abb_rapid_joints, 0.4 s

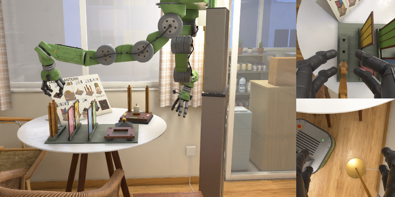R joints 90 -55 59 83 157 119 109, 158 -363 768, 30 18 -94, 52 -86 0, 126, tips 18 -74 147, 18 74 147, -18 74 147, -18 -74 147. L joints 13 48 25 28 68 -120 50, 701 226 983, 13 -43 -89, -95 -31 1, 31, tips 18 23 147, 18 -23 147, -18 -23 146, -18 24 146. Torso joints 735. Base. Camera -265 1619 1295, 30 -93 -21, -95 -30 0
T_ROB_R: MoveAbsJ [89.7,-55.4,58.8,82.7,157.4,118.8,109.3], vmax, fine, tool0;
T_ROB_R: g_MoveTo 126.1;
T_ROB_R: Set_thumb [18.4,-73.9,146.7];
T_ROB_R: Set_index [18.4,73.7,146.7];
T_ROB_R: Set_middle [-18.4,73.7,146.7];
T_ROB_R: Set_ring [-18.4,-73.7,146.7];
T_ROB_L: MoveAbsJ [13.0,47.5,24.9,27.7,67.8,-120.3,50.3], vmax, fine, tool0;
T_ROB_L: g_MoveTo 30.6;
T_ROB_L: Set_thumb [18.4,23.3,146.7];
T_ROB_L: Set_index [18.4,-23.3,146.7];
T_ROB_L: Set_middle [-18.4,-23.4,146.4];
T_ROB_L: Set_ring [-18.4,23.6,146.5];
Set_torso [735.2];
Set_base [0.0,0.0,0.0];

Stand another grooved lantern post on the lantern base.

T_ROB_R: MoveAbsJ [89.6,-55.4,58.8,82.7,157.4,118.7,109.4], vmax, fine, tool0;
T_ROB_R: Set_middle [-18.4,73.6,146.7];
T_ROB_R: Set_ring [-18.4,-73.6,146.7];
T_ROB_L: MoveAbsJ [13.1,47.7,24.1,28.1,66.3,-118.9,49.5], vmax, fine, tool0;
T_ROB_L: Set_thumb [18.4,23.5,146.8];
T_ROB_L: Set_index [18.4,-23.7,146.7];
T_ROB_L: Set_middle [-18.4,-23.6,146.4];
T_ROB_L: Set_ring [-18.4,23.9,146.5];
Set_base [-0.1,0.0,0.0];
